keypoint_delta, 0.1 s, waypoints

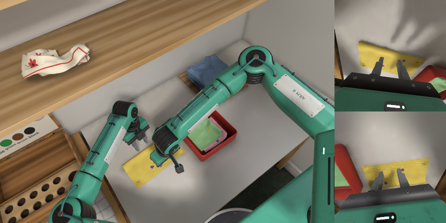R -67 870 380, -9 99 10, -75 0 -66, 40. L -167 869 453, 14 98 -14, 70 0 71, 39. Base. Camera 938, -5 81 58, 100 7 0

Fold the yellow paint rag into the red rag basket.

R484536493506501492503501496 L519536503496501494487500505 B500500500
